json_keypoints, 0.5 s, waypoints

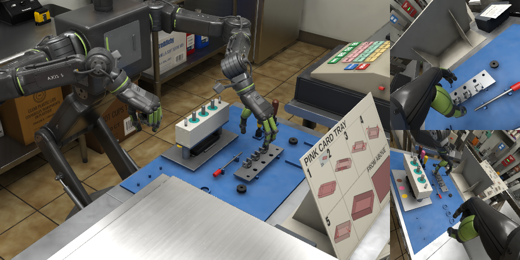R 429 -251 220, 0 0 -100, 82 57 0, 15, tips 15 26 124, 15 68 125, 6 44 74, -10 40 66, -22 39 60. L 601 44 109, -1 0 -100, -100 3 1, 72, tips 15 -3 124, 24 -90 125, 6 -91 125, -10 -40 66, -22 -39 59. Base. Camera 1179 -1021 908, -51 67 -55, 79 61 0
{"right": {"points": [428.6, -251.5, 340.2, 414.4, -260.8, 220.2, 443.0, -241.1, 220.3], "thumb": [14.8, 26.0, 124.2], "index": [15.0, 67.8, 125.3], "middle": [6.2, 43.6, 73.8], "ring": [-10.1, 39.8, 66.1], "little": [-21.6, 39.5, 59.7]}, "left": {"points": [601.9, 43.5, 229.3, 554.9, 45.3, 109.7, 646.7, 42.6, 108.9], "thumb": [14.8, -3.4, 124.4], "index": [23.8, -89.9, 125.2], "middle": [6.2, -90.5, 125.5], "ring": [-9.9, -39.9, 65.9], "little": [-21.7, -38.7, 59.5]}, "base": [0.0, 0.0, 0.000]}

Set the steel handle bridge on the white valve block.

{"right": {"points": [428.8, -251.2, 340.0, 414.6, -260.5, 220.0, 443.1, -241.0, 220.0], "thumb": [14.9, 25.8, 124.2], "index": [14.6, 68.1, 125.1], "middle": [6.5, 43.7, 73.6], "ring": [-10.2, 40.6, 65.4], "little": [-21.0, 39.5, 59.0]}, "left": {"points": [624.3, 43.0, 156.0, 578.6, 43.1, 36.0, 670.2, 42.8, 36.1], "thumb": [14.9, -3.4, 124.4], "index": [23.7, -90.1, 125.1], "middle": [6.1, -90.7, 125.5], "ring": [-9.9, -39.9, 65.8], "little": [-21.4, -38.7, 59.5]}}
